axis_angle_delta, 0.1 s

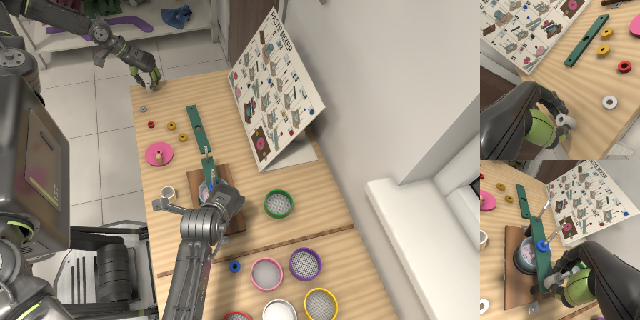R 423 -95 126, 3 5 -100, 59 81 6, 15, tips 15 31 124, 24 62 125, 6 61 125, -10 42 58, -22 41 53. L 295 467 38, 4 -1 -100, -94 35 -4, 15, tips 15 -30 124, 24 -60 125, 6 -60 125, -10 -43 57, -22 -41 52. Base. Camera 366 -435 916, 15 51 -85, 97 -26 2

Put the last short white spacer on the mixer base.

right position: 0.0 0.0 0.0; gripper: 0.1; thumb: 0.0 0.4 -0.1; index: 0.0 -0.2 -0.1; middle: 0.0 -0.3 -0.1; ring: 0.0 0.0 0.0; little: 0.0 0.0 0.0
left position: 0.0 0.0 0.0; gripper: 0.0; thumb: 0.1 -0.8 -0.2; index: 0.0 0.3 -0.1; middle: 0.1 0.3 -0.1; ring: -0.1 -0.1 -0.1; little: 0.0 0.0 0.0
base: 0.0 0.0 0.0
